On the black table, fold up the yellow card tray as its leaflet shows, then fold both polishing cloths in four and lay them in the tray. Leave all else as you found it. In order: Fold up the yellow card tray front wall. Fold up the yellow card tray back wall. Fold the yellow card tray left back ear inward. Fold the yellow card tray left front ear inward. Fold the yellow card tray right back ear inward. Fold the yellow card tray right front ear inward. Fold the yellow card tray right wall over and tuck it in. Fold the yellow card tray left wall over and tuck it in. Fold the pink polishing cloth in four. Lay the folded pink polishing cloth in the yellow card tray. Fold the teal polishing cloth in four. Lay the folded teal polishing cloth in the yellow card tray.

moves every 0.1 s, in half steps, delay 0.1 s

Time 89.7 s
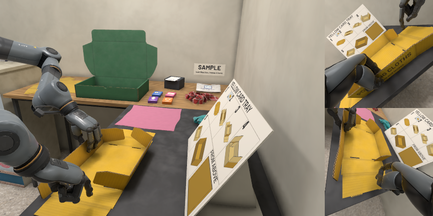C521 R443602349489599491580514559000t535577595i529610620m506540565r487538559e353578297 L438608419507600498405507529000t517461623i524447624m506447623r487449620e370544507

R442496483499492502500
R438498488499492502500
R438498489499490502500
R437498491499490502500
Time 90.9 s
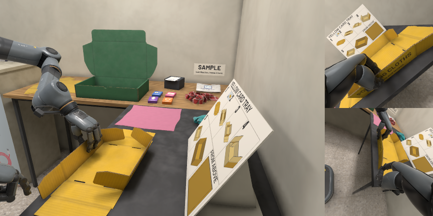C521 R409602350491599490566513574000t535577595i529610620m506540565r487538559e324590313 L438608419507600498405507529000t517461623i524447624m506447623r487449620e370544507

R503504537
R501502513
hold
hold
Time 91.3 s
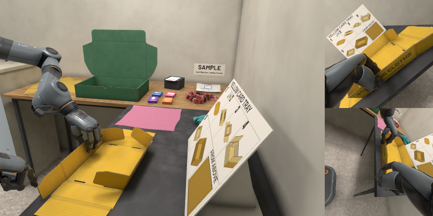C521 R409602357491599489563514576000t535577595i529610620m506540565r487538559e326591315 L438608419507600498405507529000t517461623i524447624m506447623r487449620e370544507

R513500505
R523500507
R535500498500496500500
R542502486500494500500
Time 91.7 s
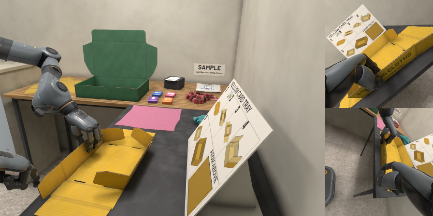C521 R412602358491599489563514576000t535577595i529610620m506540565r487538559e331591315 L438608419507600498405507529000t517461623i524447624m506447623r487449620e370544507

R547502483500494500500
R552504487500492500500
R553504496500492500500
R554504503500494500500
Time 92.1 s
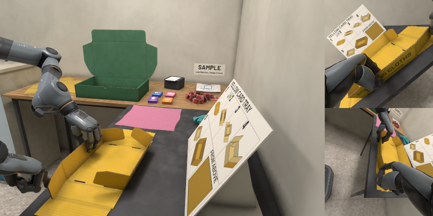C521 R422603355492599488559514580000t535577595i529609621m506540565r487538559e341590314 L438608419507600498405508529000t517461623i524447624m506447623r487449620e370544507

R551502511500494500500i500501500
R549502518500492500500
R543502527500492500500
R539502532501492498500
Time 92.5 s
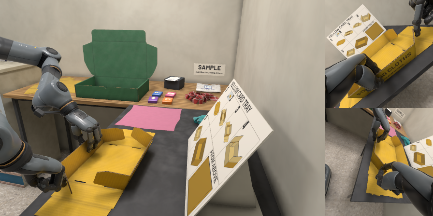C521 R433603358492599488554515583000t535577595i530610621m506540565r487538559e352589315 L438608419507600498405508529000t517461623i524447624m506447623r487449620e370544507

R533500538501492498500
R528500540500494500500 Lt503477490
R521500542500494500500
R514500542501494498500i500501500
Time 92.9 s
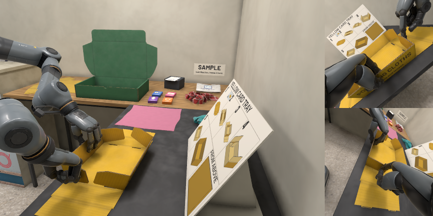C521 R440603366492599487550515586000t535577595i529610621m506540565r487538559e360587319 L438608419507600498405507529000t517461623i524447624m506447623r487449620e370544507

R506502541501494498500
R503500537500494500500e513502522
R499500532500494500500i500502499
R496500528500494500500
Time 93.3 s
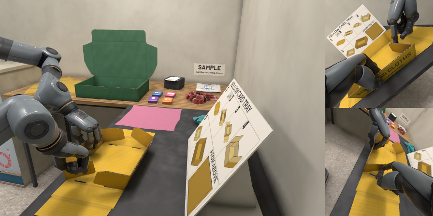C521 R441603374494599487546514588000t535577595i530610621m506540565r487538559e363587323 L438608419507600498405507529000t517461623i524447624m506447623r487449620e370544507

R493502523
R496500518500498500500
R496500511
Ri500500499
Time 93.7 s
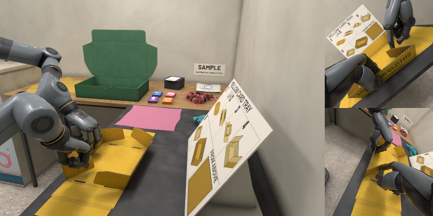C521 R440603378494599487544514589000t535577595i530611620m506540565r487538559e364588324 L438608419507600498405507529000t517461623i524447624m506447623r487449620e370544507

hold
Ri500499500
R503502497502498501500
R508502486503496499500i500499501
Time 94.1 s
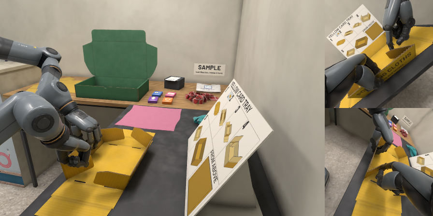C521 R440603379494599487543514589000t535577595i530610620m506540565r487538559e364588324 L438608419507600498405507529000t517461623i524447624m506447623r487449620e370544507

R512502473504496500500i500499501
R515504461507494498500
R514504452508492496500
R505502446508490496500
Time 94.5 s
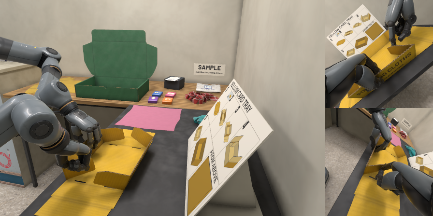C521 R442604372496599491540510591000t535577595i529609621m506540565r487538559e362587320 L438608419507600498405508529000t517461623i524447624m506447623r487449620e370544507

R499500446510490497500i500501500
R490502447512490496500
R485500449512488496500
R481498459510488497500
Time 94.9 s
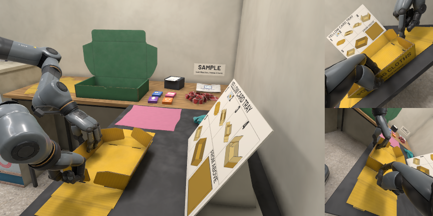C521 R441604361499600498533502594000t535577595i530610621m506540565r487538559e357587315 L438608419507600498405507529000t517461623i524447624m506447623r487449620e370544507

R483494466510490497500
R496492464514494497500
R513492460521496495500e494502500
R521492456523496496500
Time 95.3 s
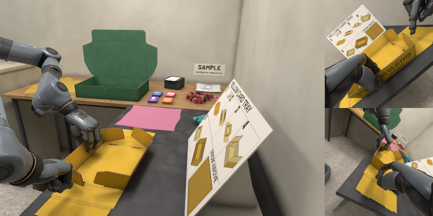C521 R439602354503600507526492596000t535577595i530610621m506540565r487538559e353587312 L438608419507600498405508529000t517461623i524447624m506447623r487449620e370544507

R519494460521496495500
R514496475514496497500
hold
R503500499
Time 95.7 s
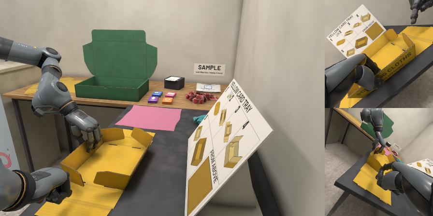C521 R442601347505598521523479595000t535577595i530610621m506540565r487538559e354587312 L438608419507600498405507529000t517461623i524447624m506447623r487449620e370544507

hold
hold
Rt500493507i500499500m500499504r500500501
Rt497473522i500498501m500500522r501497514
Rt490439530i500497502m500527551r500510545
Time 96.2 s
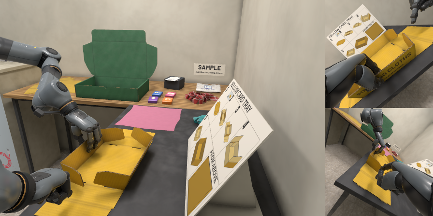C521 R442601347505598520523479595000t535574599i529610621m506539568r487537560e354587312 L438608419507600498405507529000t517461623i524447624m506447623r487449620e370544507

Rt487430521i500497502m500560553r497547559
Rt486441506m500557533r495564544
Rt490465497m500535508r495557515
Rt494482495m500518499
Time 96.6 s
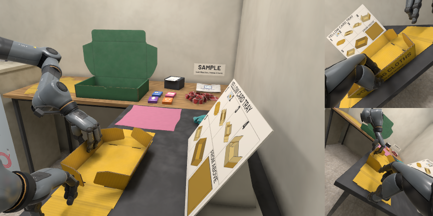C521 R442601347505598520523479595085t521499625i529607623m506594626r484587624e354587312 L438608419507600498405507529000t517461623i524447624m506447623r487449620e370544507

Rt498492497r499512497
hold
Rt500499500
R501500498t500510502i499492502m500496500r500497500
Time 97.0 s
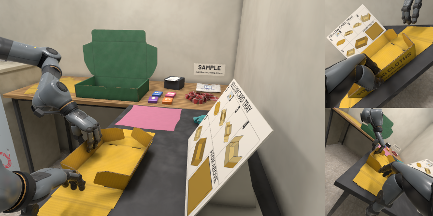C521 R442601347505598520523479595096t517488622i529606623m506606624r482606621e354587312 L438608419507600498405507529000t517461623i524447624m506447623r487449620e370544507

R498494493507500498500t500516502i499486501m500490500r501491500
R498488489514500497500t500517501i499485501m500487500r501487500
R496486488517500496500t500513500i499489500m500488500r501488500
R497488486517500496500t500512500i499488500m500488500r501487500
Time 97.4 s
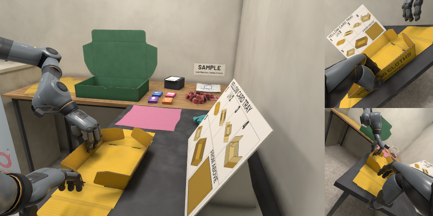C521 R442599346507596527522473594072t517504624i528591625m506595624r483595621e353587312 L438608419507600498405507529000t517461623i524447624m506447623r487449620e370544507

R497492486518502496500i499488500m500488500r501487500
R497494486518502496500t500508500i499495500m500488500r501488500
R497496486518500496500i500495500m500495500r500495500
R499498487518500496500m500495500r500496500
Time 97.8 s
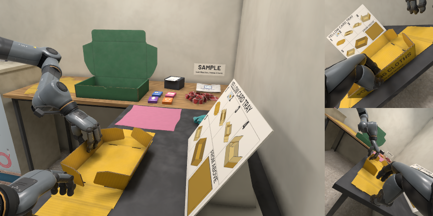C521 R441597344510592539522460589048t517515624i527580625m506580624r484580621e350588313 L438608419507600498405507529000t517461623i524447624m506447623r487449620e370544507

R499500487518500496500t500505500i500495500m500499500
R497500486518500496500t499500500i500499500m500498500
R496504488517500496500t500506499i500496499m500498499
R498506489517500496500t500498500i500501500m500499500
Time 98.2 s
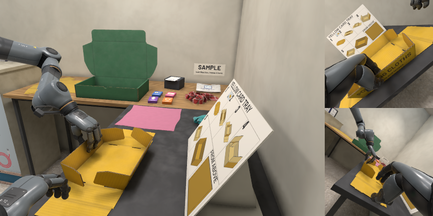C521 R440596341513585551520447583042t517518624i526576625m506578624r485577621e349589314 L438608419507600498405507529000t517461623i524447624m506447623r487449620e370544507

R500510489516500497500
R500510489516500497500
R498512489516500497500
R497514490516500497500
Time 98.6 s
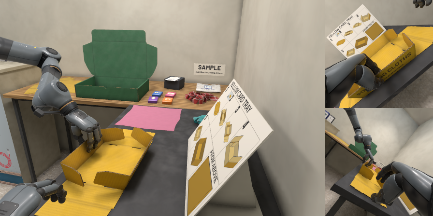C521 R439598339515578561518437576043t517517624i526576625m506577624r485577621e348590316 L438608419507600498405507529000t517461623i524447624m506447623r487449620e370544507

R499516491514500497500
R499516491514500497500 L502506501
R499516491514500497500 L502502501
R499516491512500496500 L502498501e504490501
